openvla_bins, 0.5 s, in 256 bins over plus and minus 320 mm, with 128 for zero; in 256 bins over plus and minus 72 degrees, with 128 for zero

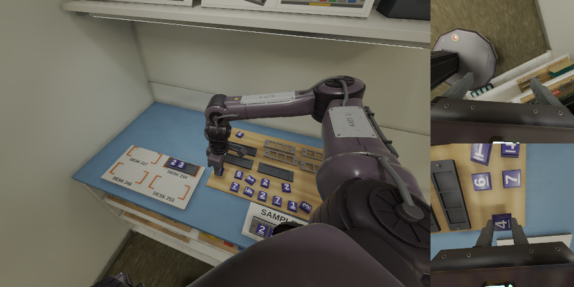R 16 104 700, 2 70 71, -36 67 -65, 32. L -207 420 444, -12 69 72, -62 -61 49, 110. Base. Head -34 46. Camera 641, 0 -69 -72

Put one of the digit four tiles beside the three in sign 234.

84 121 138 128 128 128 0 128 128 128 128 128 128 255 128 128 128 128 128
